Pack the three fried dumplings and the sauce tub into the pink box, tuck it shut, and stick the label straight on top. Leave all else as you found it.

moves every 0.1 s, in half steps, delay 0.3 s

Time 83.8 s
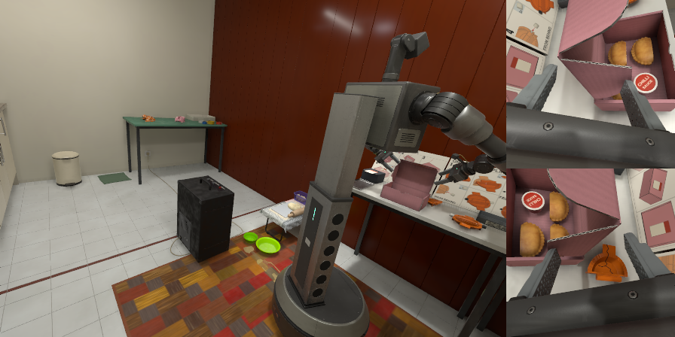C519 R771583547472567569557454568080e755533450 L739583585565555447424547455081e665515670

L501500496500506500500
hold
L500502498
hold
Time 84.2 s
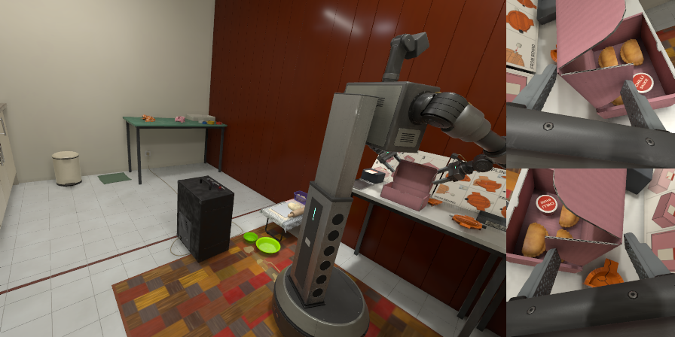C519 R770583550462566565547454575080e757529458 L741583584557555438418546466081e668513669

hold
hold
R500504500
hold
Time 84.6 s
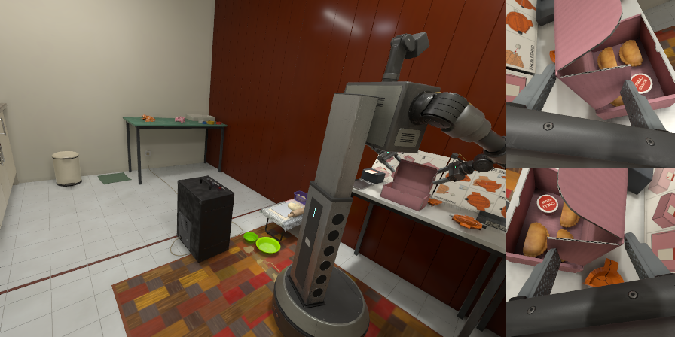C519 R770583549463567565547454575080e757529458 L741583584556555438418546466081e668513669

hold
hold
R494504499503500497494 L497504497503500495494
R488508495508500492500 L492506492508500490500
R479512489516500482500 L484510483514502482500
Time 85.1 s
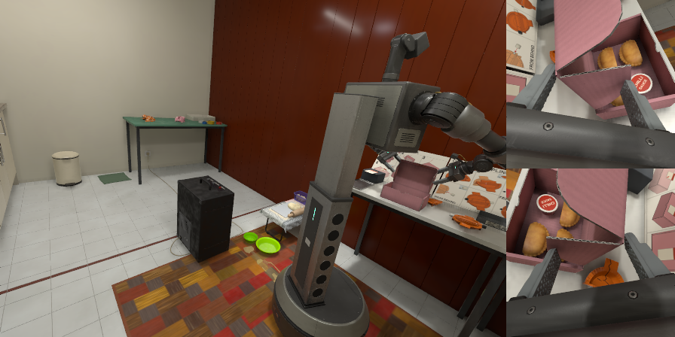C519 R770583549463567565547454575080e757529458 L741583584556555438418546466081e668513669

R471514482523502474500 L478512476521502475500
R469514481526502469500 L476516475526500469500
R471516480526500469500 L476516475525498467500e491550488
R473520482526500469500 L476520479525500467500
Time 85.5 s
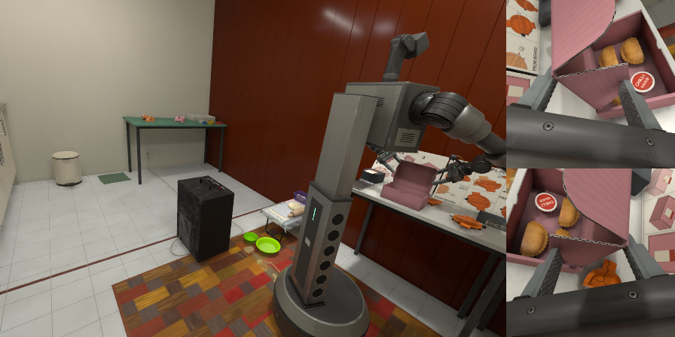C519 R768584549466565568544447572074e755533452 L740584583560554441421553469075e668515669

R475524481528500469500 L475524481525500467500
R477526481528500469500 L475526483525500467500
R479528480527500467500 L475528483525498467500
R481528482528500469500 L478528487525498467500
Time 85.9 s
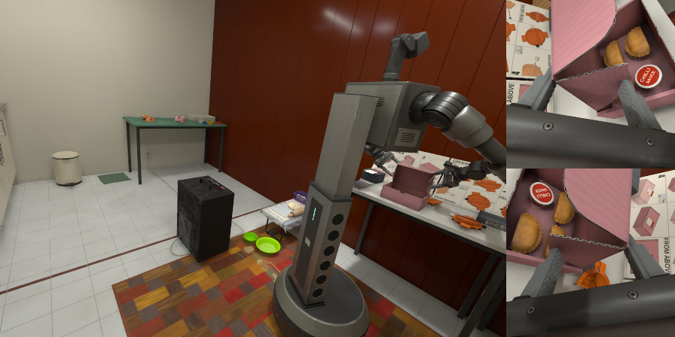C519 R762588544482556581529425559074e744546432 L734588577572549451437576483075e665528665

R486528483524500472500 L481528490524498470500
R490524486519500477500 L486522493519500477500
R496516491513502485500 L491516496513500485500
R499508496 L496508499506500492500
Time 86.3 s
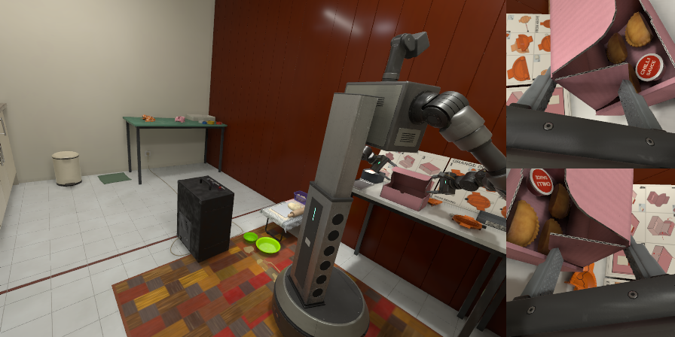C519 R758592541491545589512412546074e736553424 L730592574581542458453588496075e660541660

hold
R500502500
hold
hold
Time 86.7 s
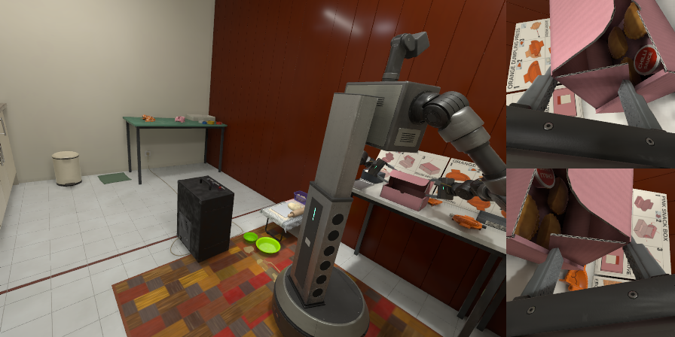C519 R757595538497536593502407537074e729557420 L728595573585536462463593505075e657548656

R498498492
R500492484498500500526
R501478477492502508500
R502458475482506521500
R503438485468512537500
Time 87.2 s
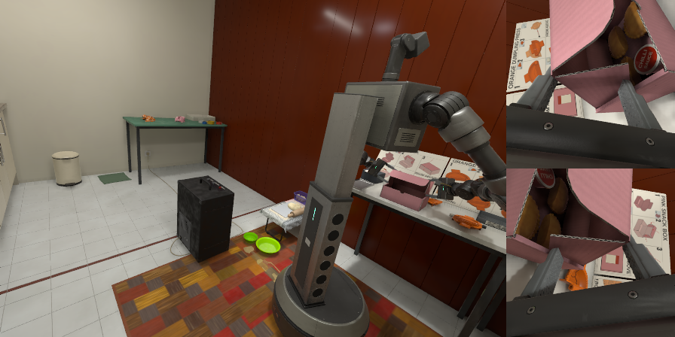C519 R757595537497537593502407537075e729556418 L728595573585536462463593505075e657549656

R501426496456516549500
R501420504449518555500
R499422504447518556500 L500504502
R494440510446518556500
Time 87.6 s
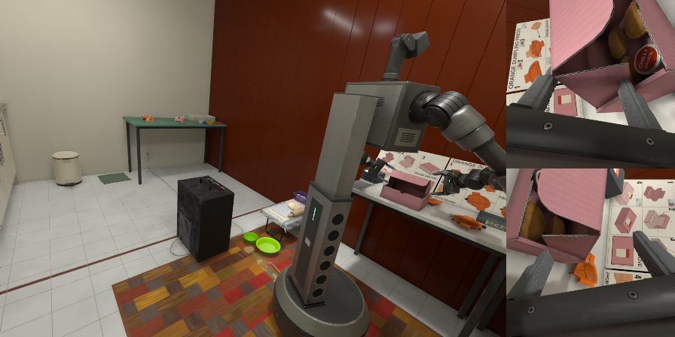C519 R757585533494550586520416550100e734550416 L728595573585536462463593505075e657548656

R487464522446518556500e579400609
R478498536446518556500e568398620
R475524549446518556500e550408632
R470544556446518558500e531426649
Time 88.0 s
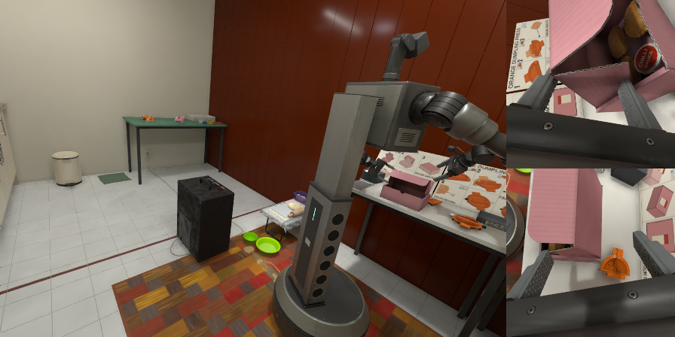C519 R756571536478575562558459571100e755528435 L728595573585536462463593505075e657549656

R469548559447518556500e514438661
R471550550453516546500e494458647
R474546539465512535500e484478623
R482540519480508521500e486494571
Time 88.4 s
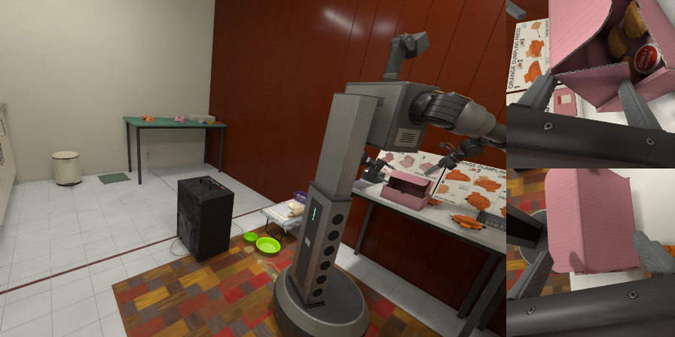C519 R750577546452580536573514567100e762513465 L728595573585536462463593505075e657549656

R490528502e497498523
R497516495e501500496
Re501504494
hold
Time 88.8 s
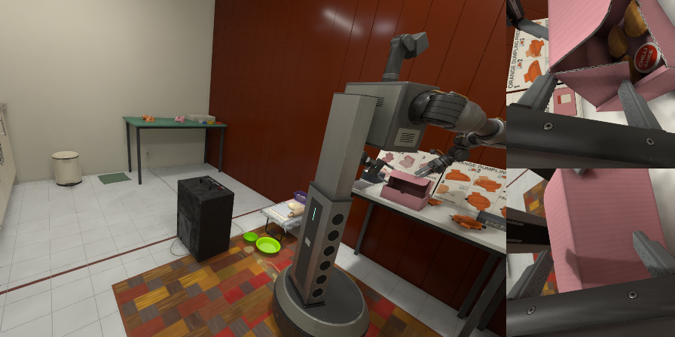C519 R746585552440576526572537559100e759510481 L728595574585536462463593505075e657549656

hold
hold
hold
hold
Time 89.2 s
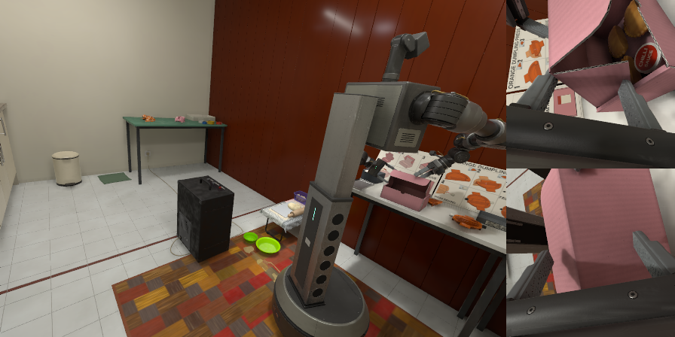C519 R746586551441576526572536559100e759511481 L728595573585536462463593505075e657549656

R499506496498500500500
R497512497
R494520493499498502500
R494524491
R494524491501498498500
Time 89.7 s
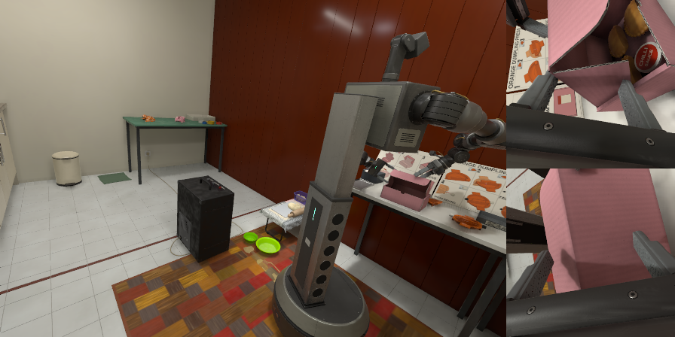C519 R746586551440576525572537558100e759512481 L728595573585536462463593505075e657549656

R496522493506498490497
R499518496509498487500
R499516496511500485493
R500516498511500487500 L494500501
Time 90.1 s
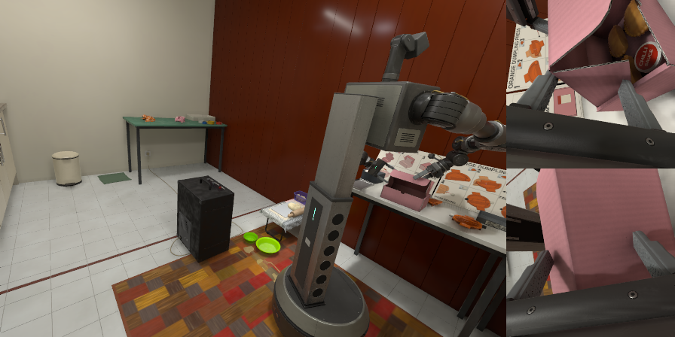C519 R744590549441576525572536560100e759514481 L728595574585536462463593505075e657549656

R500514500509500487492 L487496505500500498460
R502512501508500490500 L475492514500498498460
R500510502508500492492 L466492531500496500460e472482519
R500510500506502492500 L471502560496490501468e463470527
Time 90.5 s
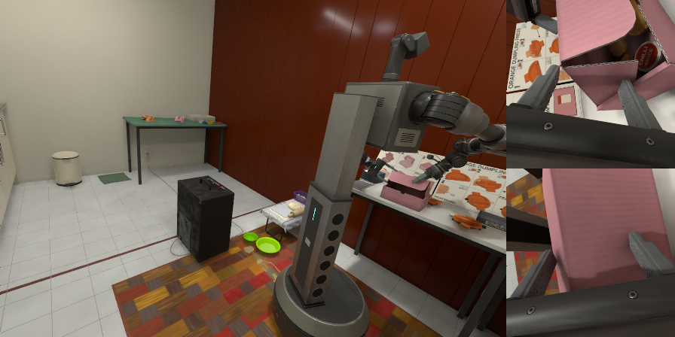C519 R744593549448580531574524562085e760516473 L727595574585536462463593505075e656549657

R500512500504500493493 L484516588494486499500e457466529
R498514500506500492500 L492526605493482497500e456466529
R498518499510500489494 L493528611493480497500e461468526
R495524495513500485500 L493526611494478499500
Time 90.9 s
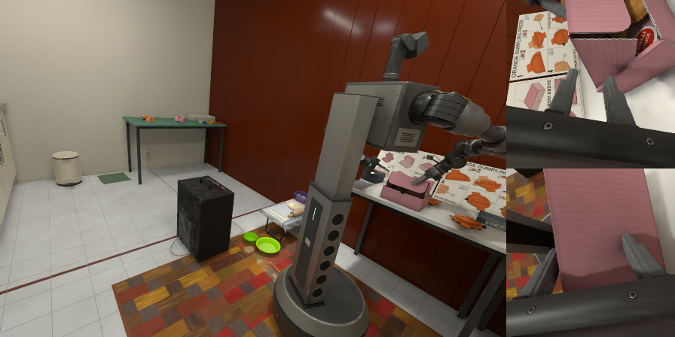C519 R745595549454581536576516563069e760519468 L721595585588535467463593501030e648544662

R492532492514500482496 L493526611494478499500
R490534492516500480500 L493526609494478499500
R490534492514500482500 L493528609494480499500
R487528491 L494526604494480499500e481482509
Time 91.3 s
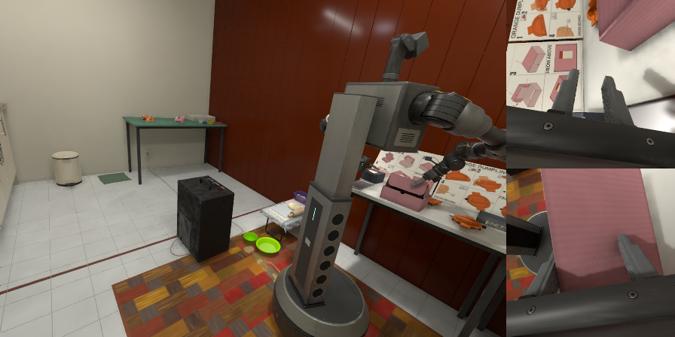C519 R744597549461582542577503564066e760521463 L719599604592533477465593492030e642539665

R487524489499498502510 L494526596494482499500e487486507
R487522489489498513500 L496520571496486499500e491492504
R487522489480498521510 L497514548498490500500e492496502
R487522491475498526500 L499506523498494500500
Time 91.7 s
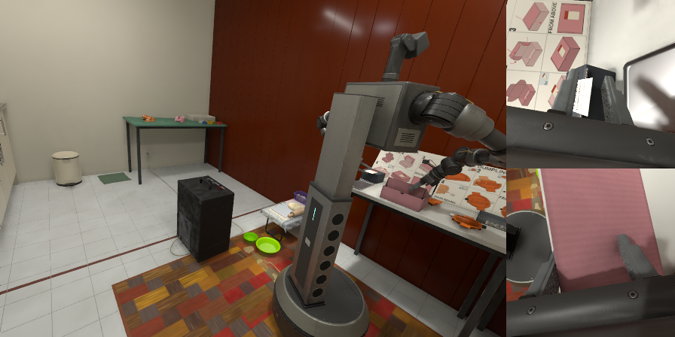C519 R742601547471581551577487563066e758527453 L717604628595531489468593482030e636534668

R495512497475498526504
R498512499481500523500
R500512500487500515500
R498514499494500508500
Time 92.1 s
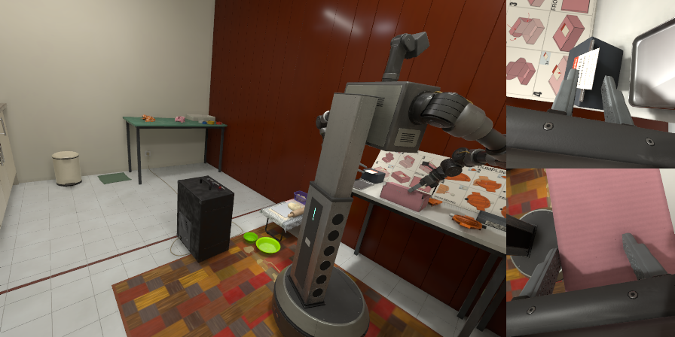C519 R740604546461582542577503564080e758527457 L717606635595531493469593479030e635534668

R498512499
R500512498
R500510498
hold
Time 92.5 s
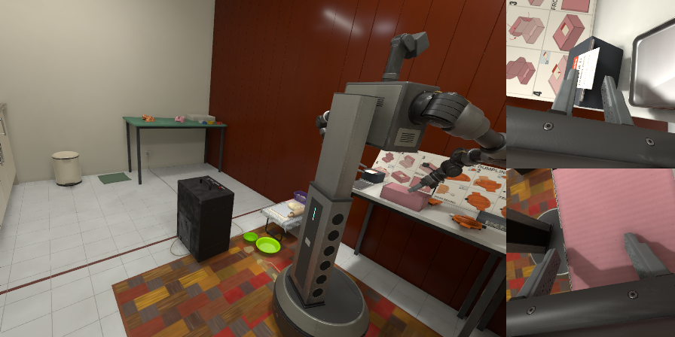C519 R740605546454581536576515563080e758526465 L717606635595531493469593479030e635534668

hold
hold
R500500498 L506504501
R500490500496500501460 L512506499
R510474506497500497460 L523508501
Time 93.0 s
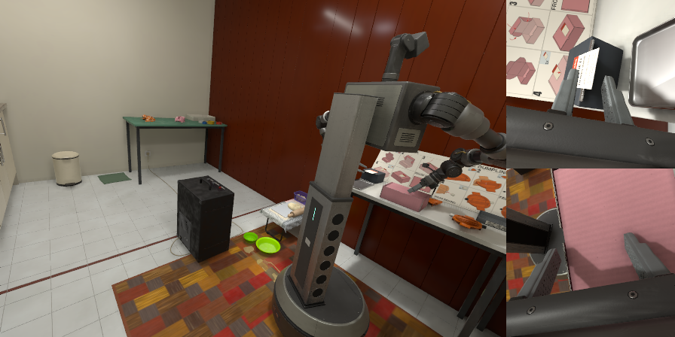C519 R740606546454581537576514563080e758526465 L717606634595531493469593479030e635534668

R524460515498500490460 L531510499
R550460527497500478460e515442529 L534512498502500500500
R567470538495498470460e512438549 L531512499
R562480535495498472463e504456544 L521506501
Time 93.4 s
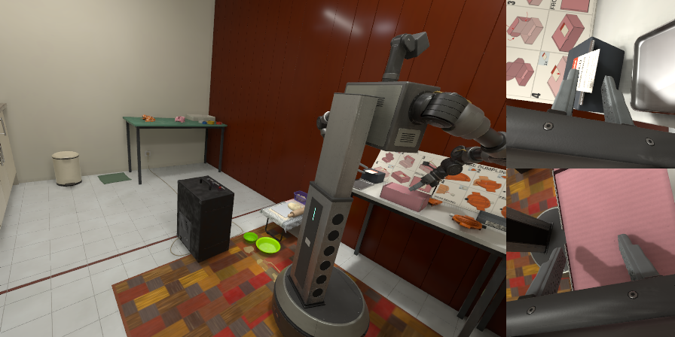C519 R743601547457583535577513563052e759523466 L721607635595531493469593479030e637535667

R542488523495500481500e501474529
R521494509 L502500500
R507498503499500496500
hold
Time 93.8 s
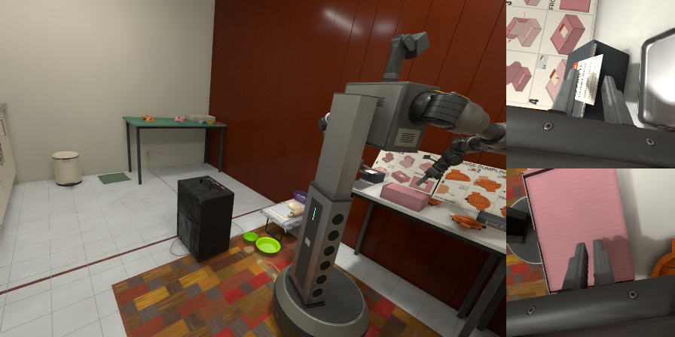C519 R753596553470590533577502564001e760515473 L725608635595531494469593480030e640537666

L500502500500500500470
hold
hold
hold
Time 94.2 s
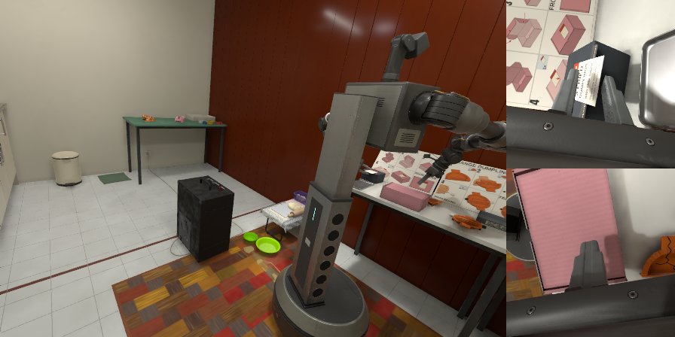C519 R755595554473591532577500563000e760513475 L725608634595531494469593480030e640537667

hold
hold
hold
hold
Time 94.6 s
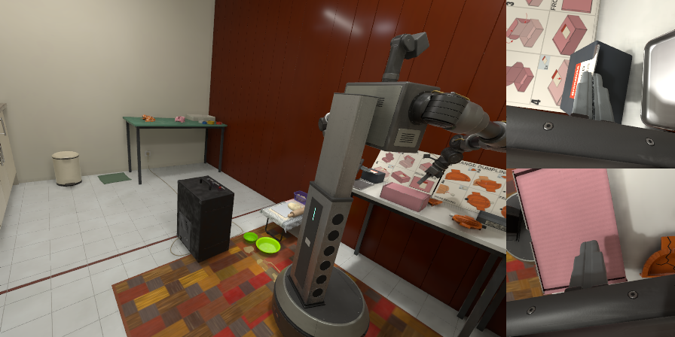C519 R755595554473591532577500563000e760513475 L726607635595530494469593480000e640537667

L493496496
L487482491
L475458483
L474442475
L484448448500498498500
L501468419501496498500e517528486
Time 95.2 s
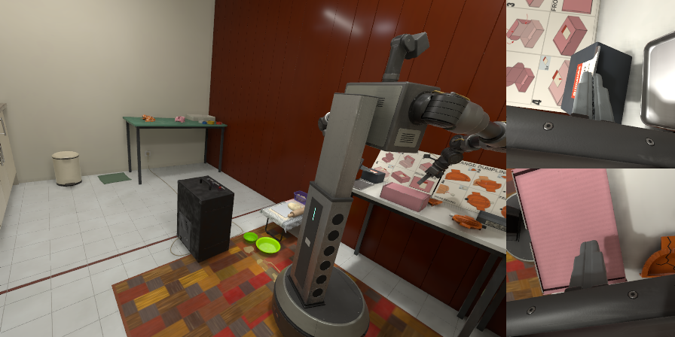C519 R755596554473591532577501563000e760513475 L725606634595531494469593480000e639535667

L516486395503496495500e539564466
L524496385503496495500e541586449
L524500377503496495500e521606431
L522498378503496495500e495616417
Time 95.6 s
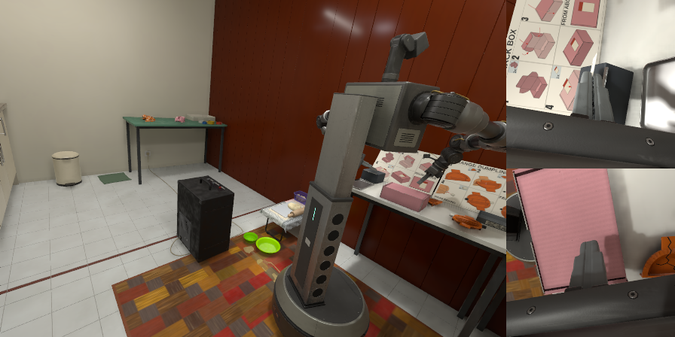C519 R754595554473591532577500563000e760513475 L721596624595530495469593480000e637534668

L521498380503496495500e476618401
L521498382503496495500e475614387
L521500382503496495500e484602374
L523500381503496495500e488592363
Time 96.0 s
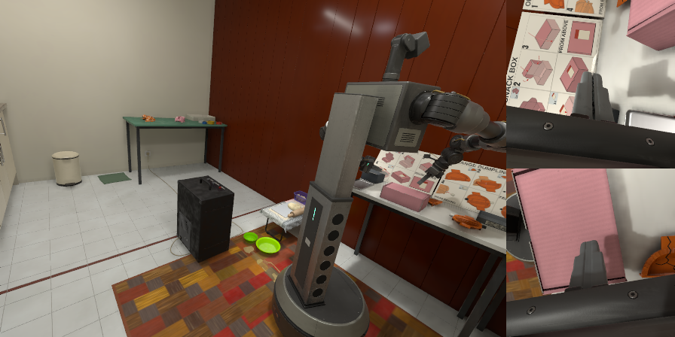C519 R755595554473591532577500563000e760513475 L727595597596527499473595481000e640561649

L523498379503496495500e488580355
L521498382503496495500e488566353
L521504388503496495500
L517514406503496495500
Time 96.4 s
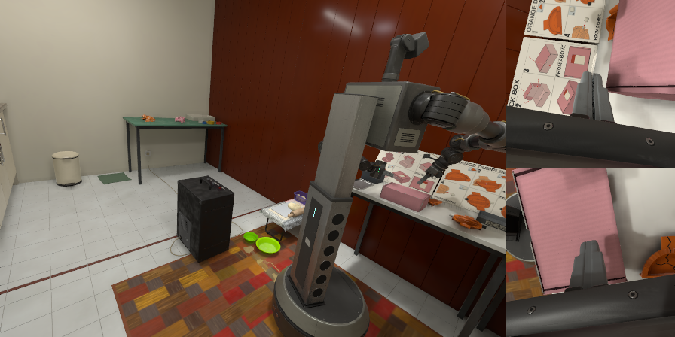C519 R755595554473591532577500563000e760513475 L732594573597524502476596483000e638580622

L511526442
L505534476501498498500
L500524498
L499512502
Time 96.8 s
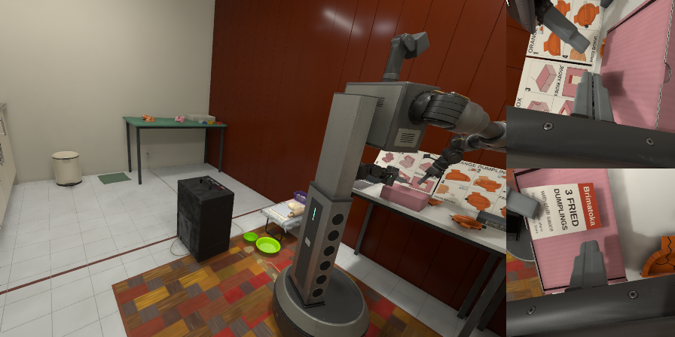C519 R755595554473591532577500563000e760513475 L736596552598521505480597484000e638587599

hold
L500502500
hold
R497506503500500498500 L500504500
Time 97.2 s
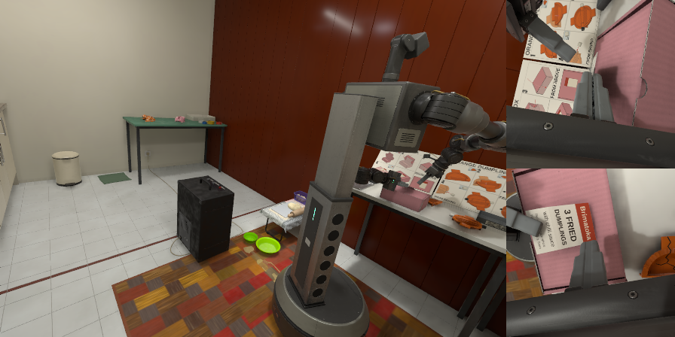C519 R755595554473591532577500563000e760513475 L737599551598520506481597485000e638587599

R492510508497500497500 L501508504500502500500
R484516518492500494500 L499516504
R476524528487500491500 L499524504500504500500
R471534536485500487500 L498524500
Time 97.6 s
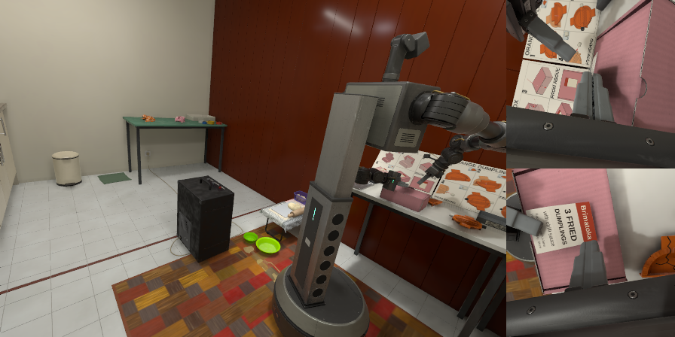C519 R754596554474591532577500563000e760513475 L737600551598520506481597485000e638587599

R470540536485500487500 L499520502
R477542526489500490500 L498512500
R489542513494500493500 L500508498500500500500
R499534502
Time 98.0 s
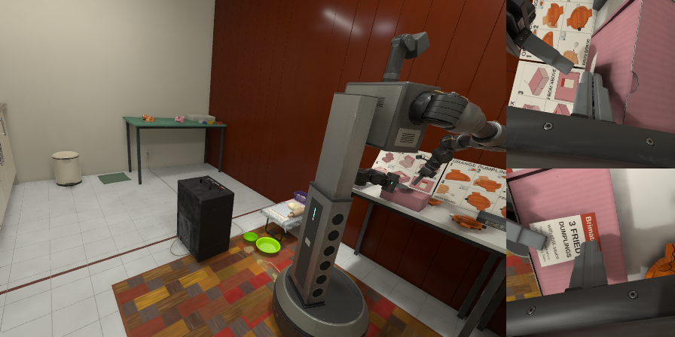C519 R749601560480595524577500564000e756515488 L737603552598520504481597485000e638587601

R500520498
R500510498 L500500500500500500513
R500510500 L500496500
L494494499
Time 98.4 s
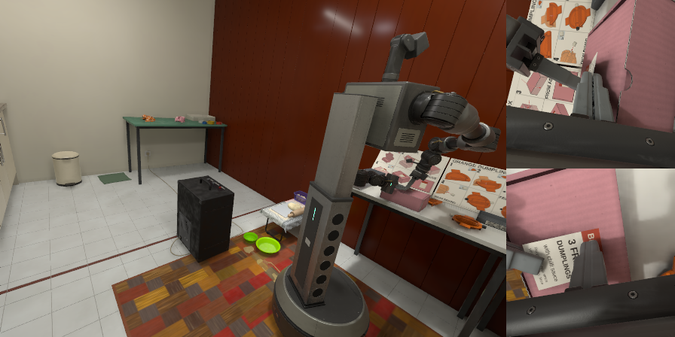C519 R747608562484597520577500564000e753518492 L736604552598520504481597485000e638587601

L485494499
L471494501
L457492502e473498508
L447480513500500500517e452496514
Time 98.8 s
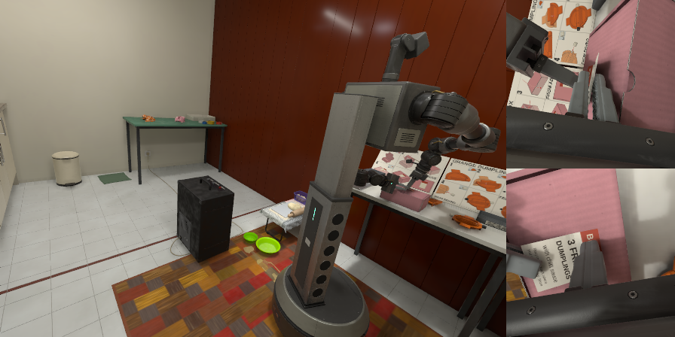C519 R747608562484597520577499564000e753518492 L736603551598520504481597485013e637587601

L449460535e437490527
R500508498 L451450561500500500540
R500506498 L452452583500500498540
R500502498 L451458596500500498540
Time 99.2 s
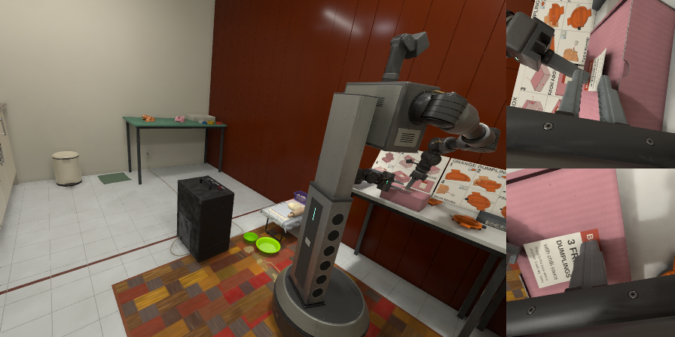C519 R747608562484597521577499564000e753518492 L727600553598520504480597485030e628586604

R497496497 L451462598500498498540
R485494487 L456468584500498500537
R467498473 L469478559e478460565
R463506468 L484488535
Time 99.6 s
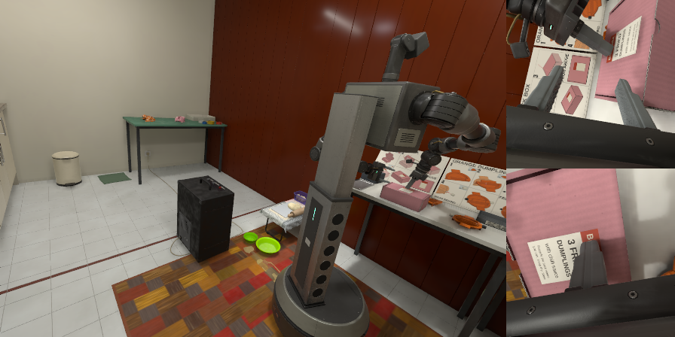C519 R747608562484597520577499564000e754518491 L716590570598520504480597485080e617578621

R479512480 L495496514
R495514495
R499510502
R499510502
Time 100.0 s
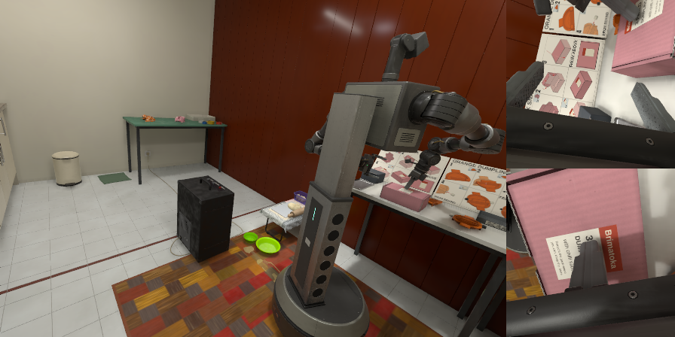C519 R742607557484597520577499563000e755519486 L710585580598521504480597485110e614572630

hold
R498508500
R498506500
R498502500
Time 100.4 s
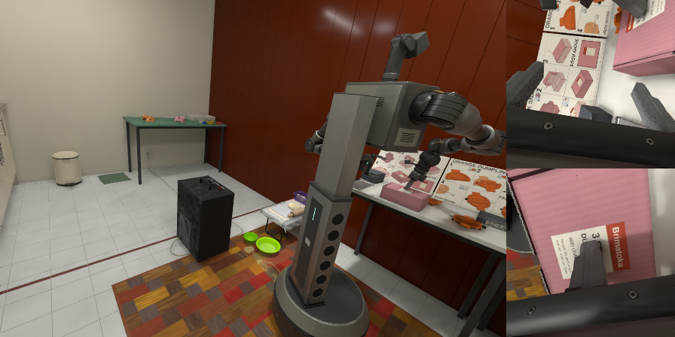C519 R741608557485597520577499563000e755520486 L710585580598520505481597485110e614572630

R495496497
R483494488
R465498473
R464506470
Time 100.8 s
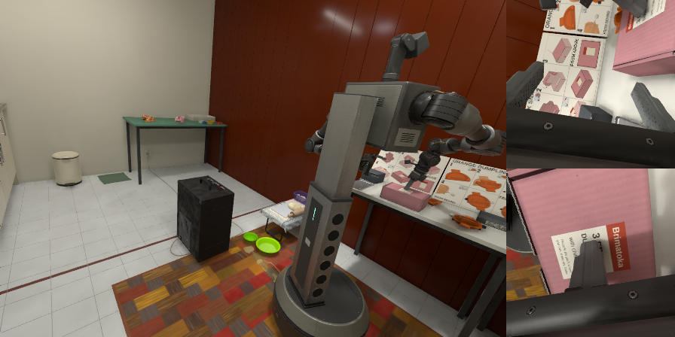C519 R741608557484597520577499563000e755520486 L711585581598520505481597485110e614572630

R477512481
R494514493
R498512500
R500510502
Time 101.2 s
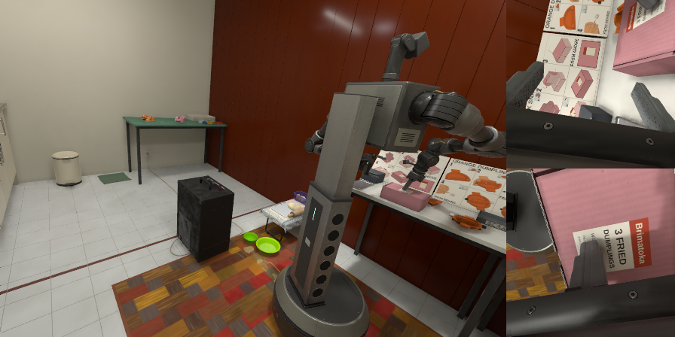C519 R735607553484597521577499563000e756521482 L710585580598520505481597485110e614572630

hold
hold
hold
hold
hold
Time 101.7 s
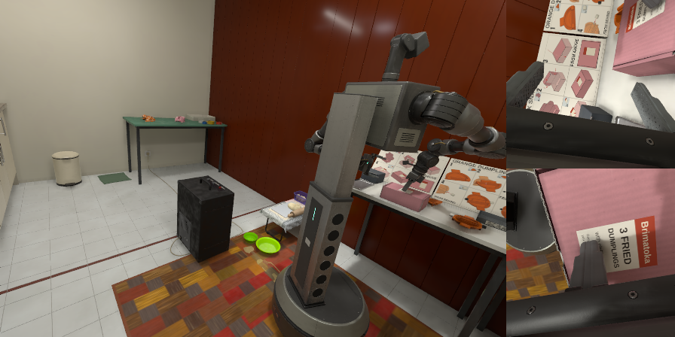C519 R735608552484597520577499563000e756521482 L710585580598520505481597485110e614572630

hold
L502504501
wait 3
R500498500e503490503
R502484500500500500540e506480501
R508460492500500500540e512466491
R517444477500500502540e518456473
R537442450500500502540
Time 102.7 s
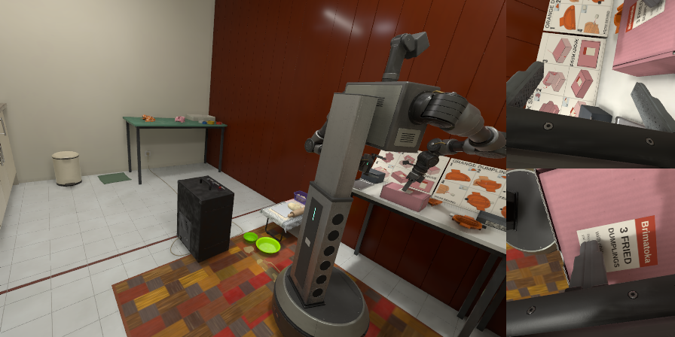C519 R735608552484597520577499564000e756521482 L711586581598520505481597485110e614572630

R560448424500500500540
R572454413500500500540
R566458416500500500540
R551470437500500500536
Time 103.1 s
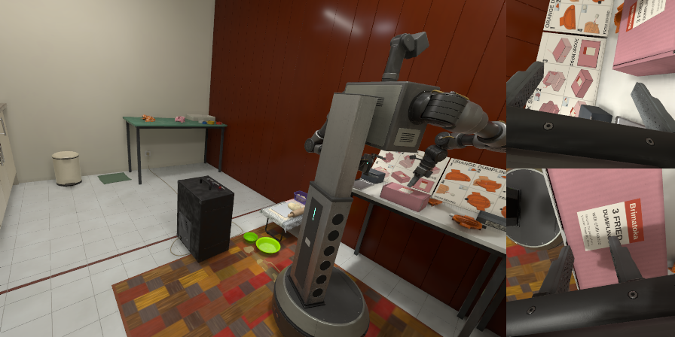C519 R742595543484597520577499563059e761511472 L711586581598520504481597485110e614572630

R533480459
R514492480 L499502502
R505498495
hold
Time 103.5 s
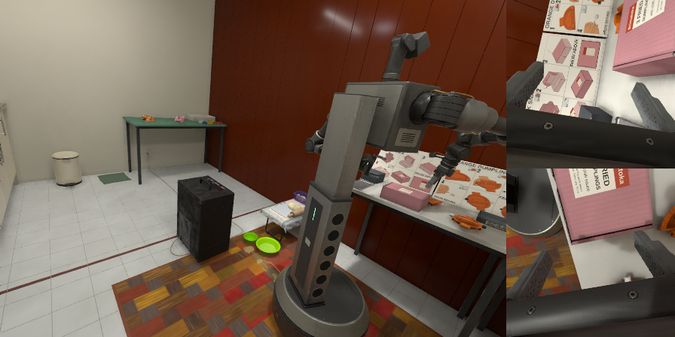C519 R753588530484597521577499563110e763505457 L711585580598520504481597485110e614572630

hold
hold
hold
hold
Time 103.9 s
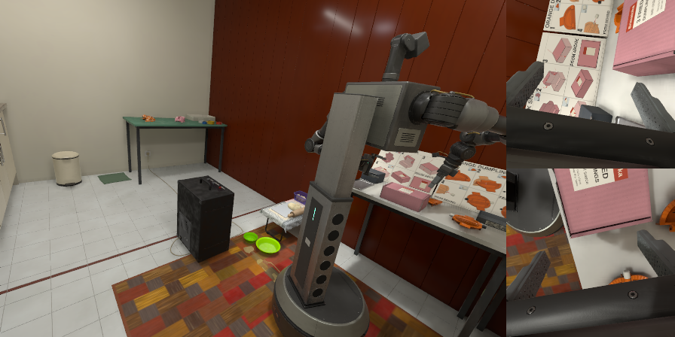C519 R754588529484597521577499563110e763505457 L711585581598520505481597485110e614572630

hold
hold
hold
hold
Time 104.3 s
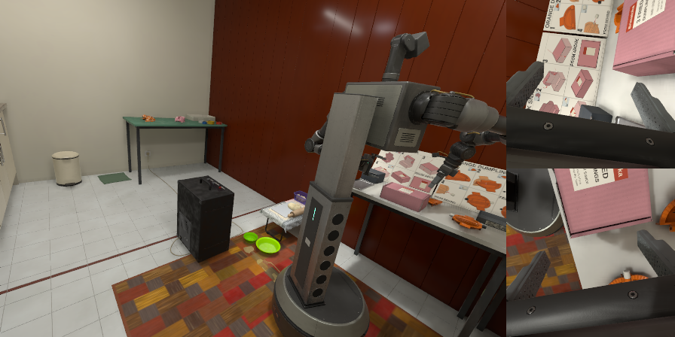C519 R754588529484597520577499563110e763505457 L711585581598520505481597485110e614572630

hold
hold
hold
hold
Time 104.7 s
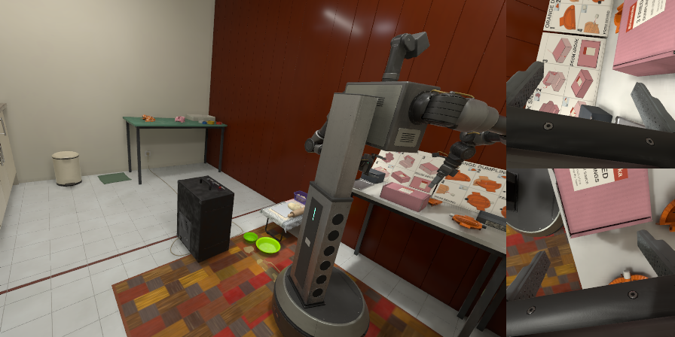C519 R754588529484597520577499563110e763505457 L711585581598520505481597485110e614572630

done
